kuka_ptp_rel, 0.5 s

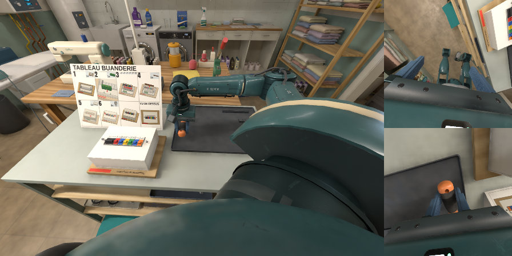R joints 70 68 -78 110 -99 86 -90, 417 -328 61, 0 1 -100, 76 65 1, 33. L joints 119 45 -83 115 -59 105 -105, 341 161 326, 0 0 -100, 0 -100 0, 110. Torso joints 356. Base. Head -45 44. Camera 87 -58 487, 51 -51 -70, -71 -71 0

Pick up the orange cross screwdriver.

R: PTP_REL {A1 -0.10, A2 -0.08, A3 -0.98, A4 -0.20, A5 -0.41, A6 -0.99, A7 0.03}
R: GRIP(0.3)
L: PTP_REL {A1 -0.58, A2 0.24, A3 -0.33, A4 0.74, A5 -0.62, A6 -0.67, A7 0.13}
SET_torso({t1 30.4})
